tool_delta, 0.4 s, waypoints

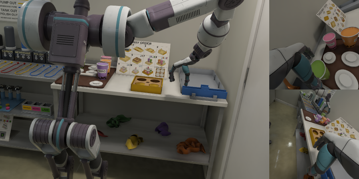R 311 509 1540, 0 100 -1, -74 0 68, 82, tips 21 7 153, 30 109 155, 6 109 155. L -426 490 2161, -1 100 1, -79 0 -61, 102, tips 21 4 153, 30 -119 155, 6 -119 154. Base. Camera 1452, 2 35 93, 100 -6 0

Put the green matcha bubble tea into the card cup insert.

R500500501500500500501t500500500i500500500m500500500 L501499555500500500500t500499500i500500500m500500500 B500500500
